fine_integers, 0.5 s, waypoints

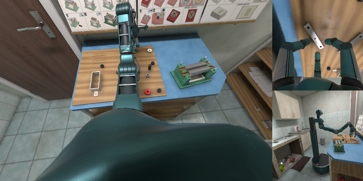R 650 -191 75, -1 0 -100, -79 62 1, 48, tips 0 -33 152, 28 16 152, -28 16 153. Base. Camera 91 -22 534, 45 -16 -88, -34 -94 0
65001,-19087,7526,13690,-28175,-72,4765,0,-3261,15225,2769,1599,15235,-2753,1590,15274,0,0,0

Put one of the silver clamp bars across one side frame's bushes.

65346,-19105,7465,13733,-28301,12,4803,0,-3215,15231,2797,1636,15210,-2798,1573,15283,1,0,1
